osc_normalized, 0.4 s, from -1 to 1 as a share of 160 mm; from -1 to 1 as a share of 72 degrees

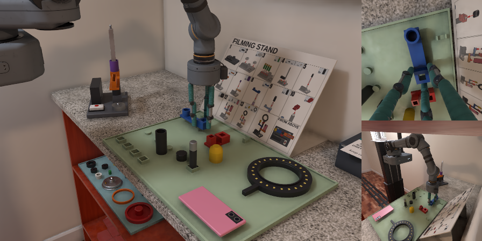R 610 -56 925, 1 0 -100, 86 50 0, 40. Camera -2 -810 1386, 52 74 -43, 82 -57 -1

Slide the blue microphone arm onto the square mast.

[0.003, 0.000, 0.093, 0.003, 0.003, 0.000, 0.50]
